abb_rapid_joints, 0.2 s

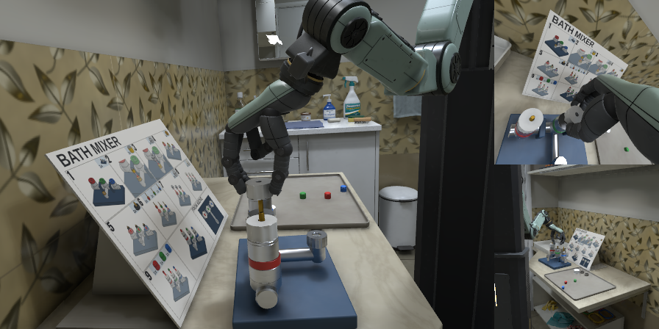R joints 7 30 79 -36 -97 67, 682 -190 179, 0 0 -100, 13 -99 0, 37, tips 19 28 148, 31 83 150, 8 84 150, -13 52 67. Torso joints 753. Base. Camera 1104 140 337, -75 -62 -23, -63 78 -7
MoveAbsJ [7.2,29.9,78.9,-35.8,-96.6,67.2], vmax, fine, tool0;
g_MoveTo 36.6;
Set_thumb [19.5,28.2,148.4];
Set_index [31.0,83.5,150.4];
Set_middle [7.5,84.4,149.8];
Set_ring [-13.4,52.0,67.0];
Set_torso [753.2];
Set_base [0.0,0.0,0.0];

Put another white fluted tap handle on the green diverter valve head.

MoveAbsJ [7.2,29.8,78.5,-35.7,-96.2,67.5], vmax, fine, tool0;
g_MoveTo 21.4;
Set_thumb [20.3,37.2,147.1];
Set_index [30.6,79.4,149.7];
Set_middle [7.4,80.0,148.6];
Set_ring [-13.4,51.4,67.8];
Set_base [-0.1,0.0,0.0];
